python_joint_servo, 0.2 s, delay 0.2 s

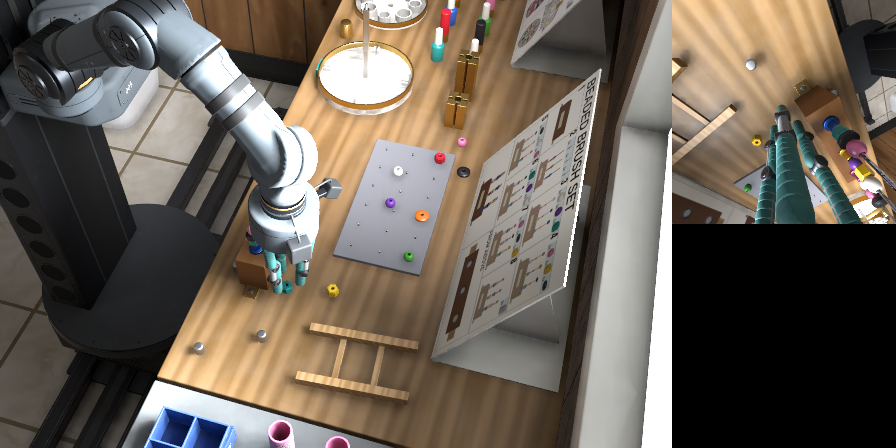R joints 63 -45 47 83 -16 63 45, 524 -265 42, -6 4 -100, -99 -16 6, 28. Torso joints 672. Base. Camera 838 -956 1122, -19 59 -78, 96 29 -2
arm.servo_j([1.101, -0.783, 0.815, 1.457, -0.280, 1.103, 0.782])
arm.gripper.move(0.028)
torso.move(0.672)
base.move(0.000, 0.000, 0.000)

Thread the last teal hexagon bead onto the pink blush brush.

arm.servo_j([1.113, -0.800, 0.861, 1.483, -0.251, 1.016, 0.812])
